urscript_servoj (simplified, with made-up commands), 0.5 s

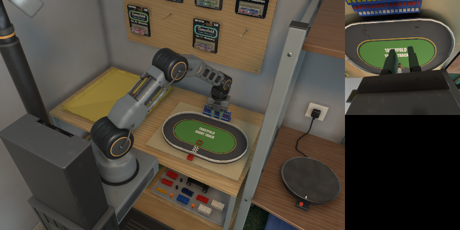R joints 21 48 81 0 50 -30, 564 -197 105, 1 0 -100, 16 -99 0, 27. Torso joints 512. Base. Camera -429 -508 975, 66 37 -65, 49 -87 0
servoj([0.3716, 0.8385, 1.4181, -0.0004, 0.8793, -0.5287])
rq_move(183)
set_torso([0.512])
set_base([0.000, 0.000, 0.0000])

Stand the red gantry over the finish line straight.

servoj([0.1235, 0.7246, 1.6207, 0.0104, 0.7936, 0.2333])
